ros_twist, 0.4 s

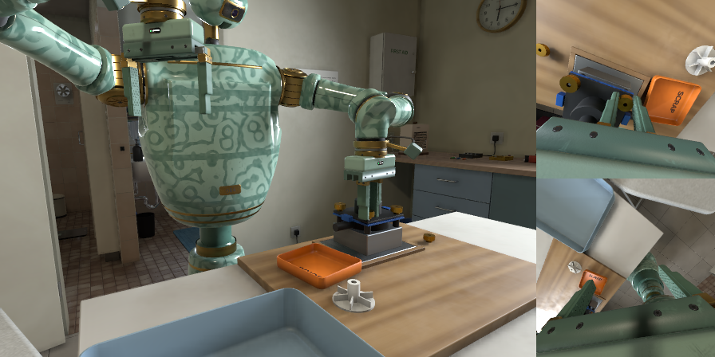R 414 -190 337, 0 0 -100, -64 -77 0, 110. L 444 201 120, 1 0 -100, 18 -98 1, 24. Base. Camera 946 -285 309, -88 44 -17, 45 89 -2

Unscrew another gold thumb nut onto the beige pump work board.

right_twist: {linear: {x: 0.000, y: 0.000, z: 0.000}, angular: {x: 0.00, y: 0.00, z: 0.00}}
right_gripper: {position: 0.110}
left_twist: {linear: {x: 0.000, y: -0.002, z: 0.002}, angular: {x: -0.01, y: 0.01, z: 2.01}}
left_gripper: {position: 0.016}
cmd_vel: {linear: {x: 0.000, y: 0.000}, angular: {z: 0.000}}
